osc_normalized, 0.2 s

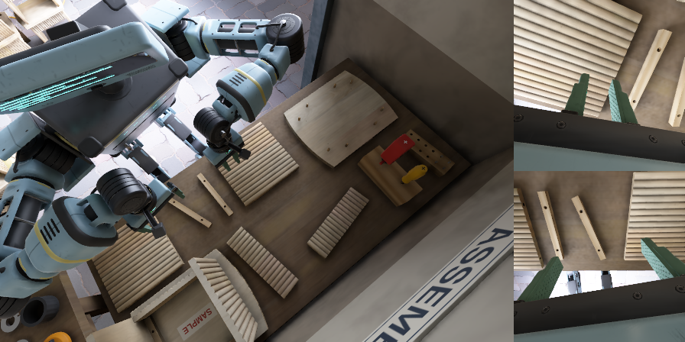R 403 -156 200, 0 0 -100, 0 -100 0, 110. L 418 80 111, 14 -2 -99, -10 -99 1, 29. Base. Camera 710 -66 880, -26 22 -94, 76 65 -6

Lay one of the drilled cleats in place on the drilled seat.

[0.000, 0.000, 0.000, 0.000, 0.000, 0.000, -1.00, -0.131, -0.256, -0.085, 0.010, 0.097, -0.048, 0.47, 0.000, 0.000, 0.000]
